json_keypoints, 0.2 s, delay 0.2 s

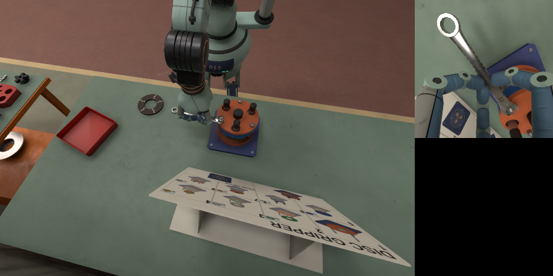R 461 -83 108, -4 2 -100, -23 97 3, 8, tips 0 -9 133, 17 10 133, -7 2 132. Base. Camera 806 -47 614, -48 -2 -88, 1 100 -2
{"arm": {"points": [466.3, -85.9, 228.1, 464.2, -96.5, 107.8, 457.9, -69.7, 108.7], "thumb": [0.0, -8.5, 132.7], "index": [17.1, 9.7, 132.8], "middle": [-6.8, 2.3, 132.5]}, "base": [0.0, 0.0, 0.000]}

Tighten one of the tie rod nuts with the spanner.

{"arm": {"points": [462.1, -85.9, 228.0, 457.6, -92.8, 107.8, 453.6, -73.2, 108.5], "thumb": [0.0, -4.9, 130.5], "index": [12.0, 6.7, 129.7], "middle": [-2.1, 1.4, 129.4]}, "base": [0.1, -0.1, 0.000]}
